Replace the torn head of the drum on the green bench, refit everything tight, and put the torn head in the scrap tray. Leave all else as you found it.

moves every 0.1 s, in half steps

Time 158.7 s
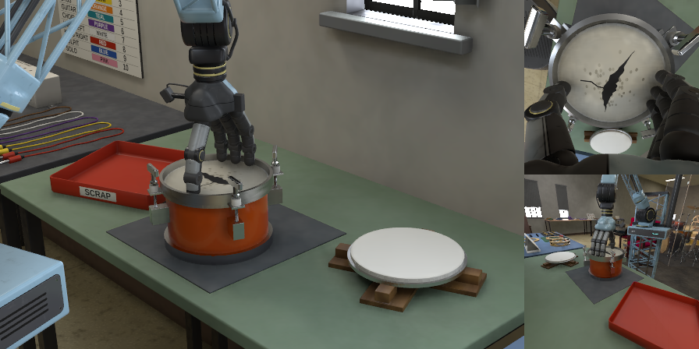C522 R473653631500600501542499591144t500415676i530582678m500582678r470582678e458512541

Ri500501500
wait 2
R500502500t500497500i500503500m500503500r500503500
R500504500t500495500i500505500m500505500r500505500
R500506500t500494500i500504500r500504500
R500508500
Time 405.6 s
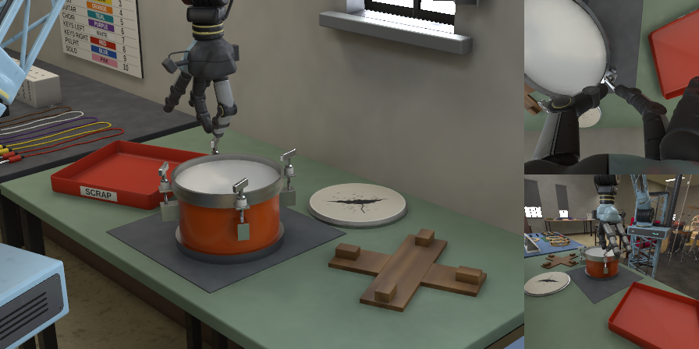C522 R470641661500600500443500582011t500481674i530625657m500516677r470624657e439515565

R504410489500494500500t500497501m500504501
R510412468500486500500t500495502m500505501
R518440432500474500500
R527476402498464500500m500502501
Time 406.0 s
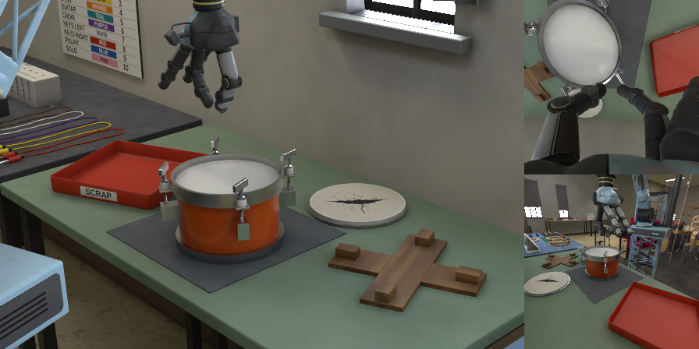C522 R473625652500600500432500573018t500478675i530625657m500520677r470624657e436507555

R531494391498458500500
R527500402498462500500
R522502421498468500500
R515502448500480500500
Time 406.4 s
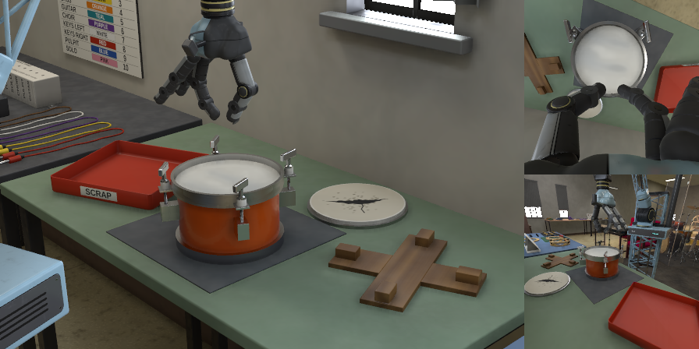C522 R477625635500600500417500556019t500478675i530625657m500521678r470624657e437500542

hold
R501500494498498500500
hold
hold
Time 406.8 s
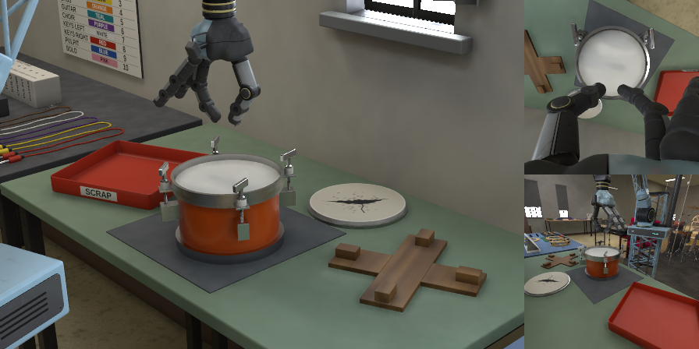C522 R478625632500600500415500552019t500478675i530625657m500521678r470624657e437499539

R500500500t500499500m500501500
Rt500485504i500499501m500515503r500499501
Rt500450504i500498501m500536504r500498502
Rt500422492i500495503m500577493r500496503
Rt500425484i500499500m500579483r500495503
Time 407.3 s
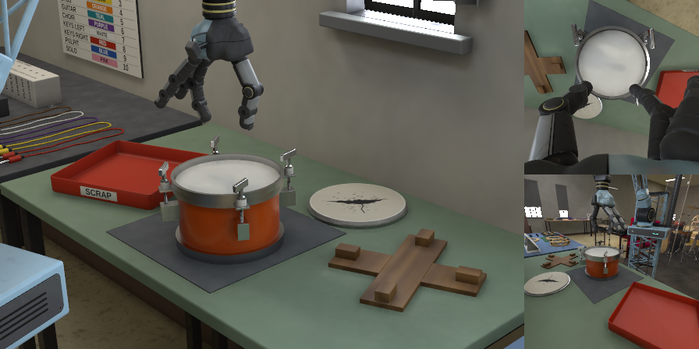C522 R478625632500600500415500552066t500453681i530623658m500543682r470623658e437499540

Rt500442477i500497501m500556482
Rt500467481m500531483
Rm500514490
Rm500508494
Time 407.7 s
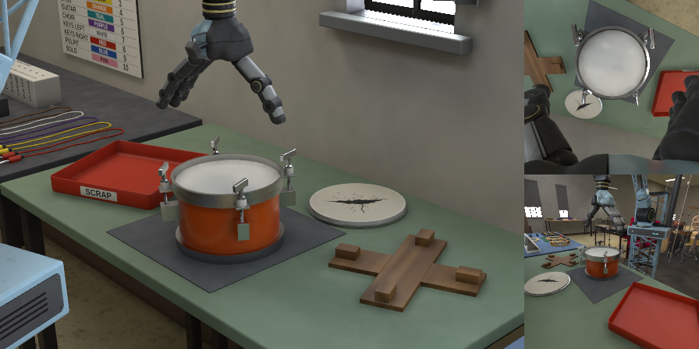C522 R478625632500600500415500552152t500386660i530619660m500615663r470619660e437499540

Rt500495496
R502500502
R511500506500504500500
R525500514500508500500
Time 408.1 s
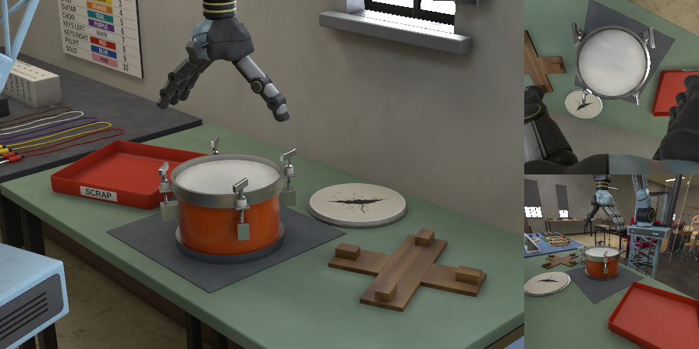C522 R479625632500600500415500553152t500381656i530619660m500618660r470619660e437499540

R541500523500512502500
R554500531500516500500
R570500538500522500500
R580500546502526500500
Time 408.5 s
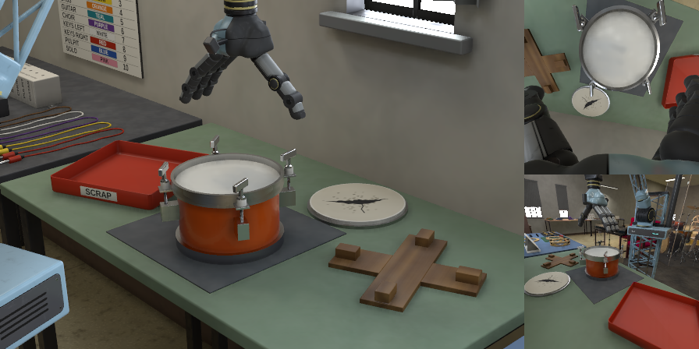C522 R487625637500600499420500560152t500380656i530619660m500618660r470619660e443504545

R593500552502528500500
R600502555500530500500
R602502556500530498500
R600502559502532498500
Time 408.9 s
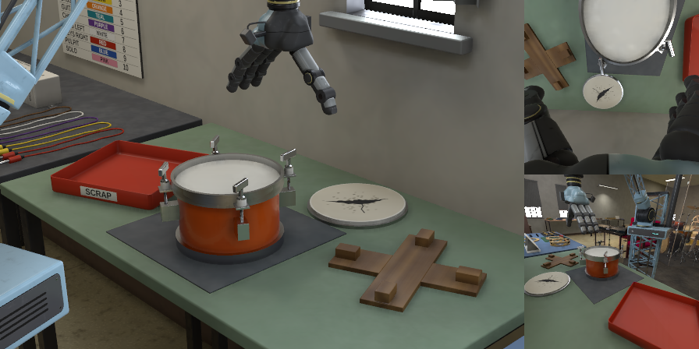C522 R506625647499600499434500575152t500380656i530619660m500618660r470619660e453516556

R602500558502532498500
R602500556502530498500
R595506554500528498500
R582508548502526498500
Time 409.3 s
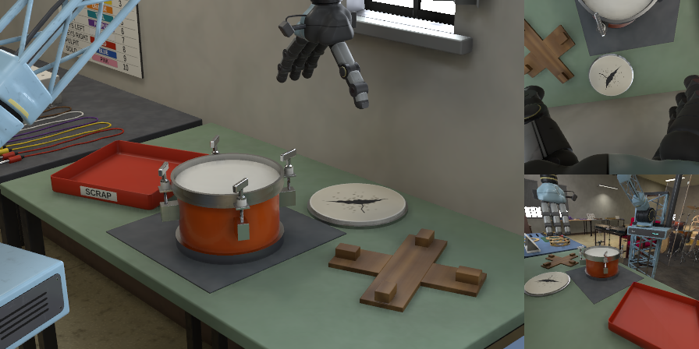C522 R529625660499600499454500589152t500380656i530619660m500618660r470619660e462534568

R573524543502522500500
R566550539502520500500
R554582531500516498500
R530604519
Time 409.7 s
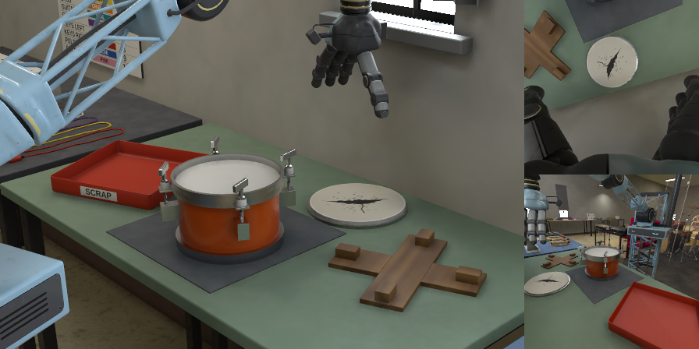C522 R541632667499600500466500594152t500380656i530619660m500618660r470619660e470556578

R511612506502502498500
R502614500
R500612500
R498600500
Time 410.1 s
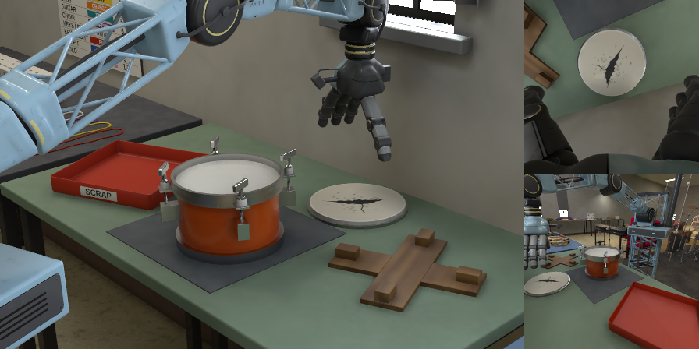C522 R543657668500600499468500595152t500380656i530619660m500618660r470619660e473565580

R498582500
R500564498
R502548500
R500530500
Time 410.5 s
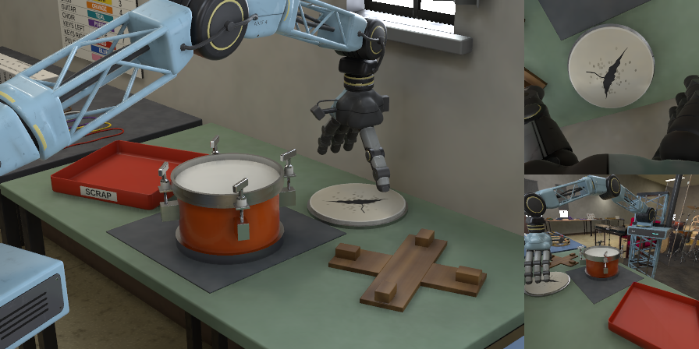C522 R543670668500600500468500595152t500380656i530619660m500618660r470619660e474570581

R500516500
hold
hold
hold
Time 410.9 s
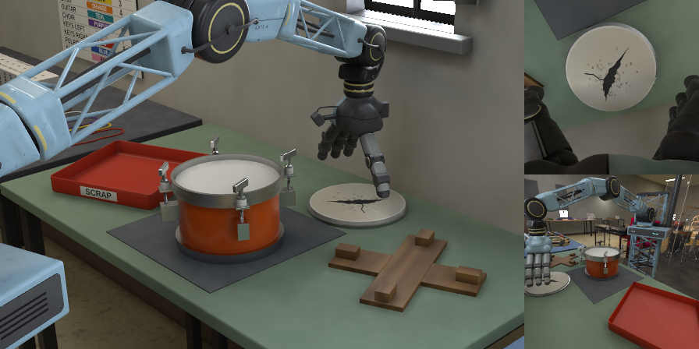C522 R543673668500600500468500595152t500380656i530619660m500618660r470619660e474571581

R500508500
R500518498
R500532498
R500536498
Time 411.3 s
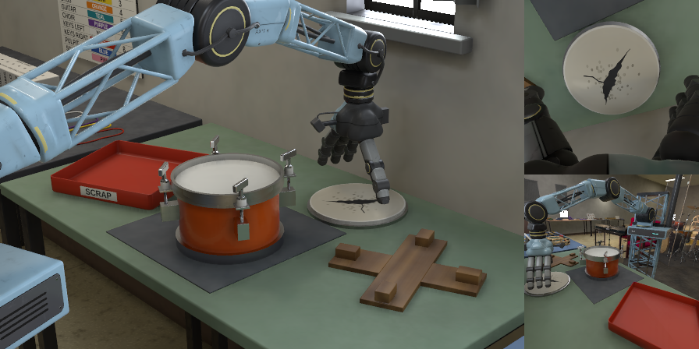C522 R543677668500600500468500595152t500380656i530619660m500618660r470619660e474572581

R500542498
R500542498
R500538498
R500532500
